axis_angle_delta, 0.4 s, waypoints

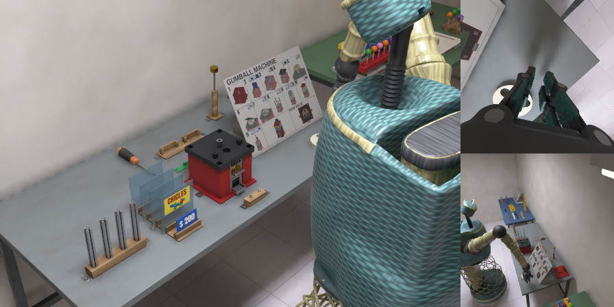R 628 -471 60, 0 0 -100, -84 -55 0, 19. Base. Camera -712 978 1191, 68 -48 -55, -58 -82 0

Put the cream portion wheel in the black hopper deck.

position: -0.3 1.9 1.3; rotation: 0.00 0.00 1.00 15.5; gripper: 9.0
